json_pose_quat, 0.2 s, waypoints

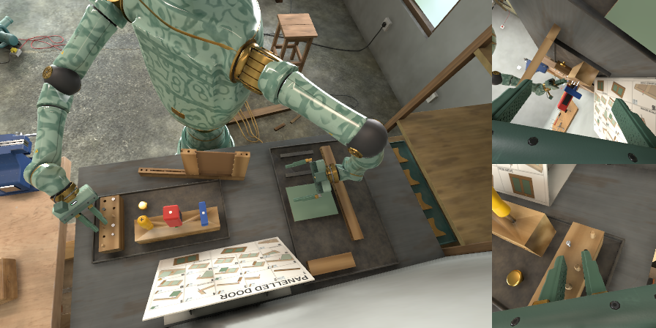R 588 34 102, 13 70 -70, 98 -18 0, 22. L 115 478 127, 62 -69 -37, 62 72 -31, 110. Base. Camera 532 439 961, -41 -15 -90, -54 83 11
{"right": {"position": [0.588, 0.034, 0.102], "rotation": [0.248, -0.709, -0.591, -0.295], "gripper": 0.022}, "left": {"position": [0.115, 0.478, 0.127], "rotation": [0.465, 0.208, 0.802, -0.311], "gripper": 0.110}, "base": [0.000, 0.000, 0.000]}

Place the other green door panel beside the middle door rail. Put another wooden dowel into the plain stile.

{"left": {"position": [0.112, 0.502, 0.124], "rotation": [0.481, 0.333, 0.772, -0.247]}}
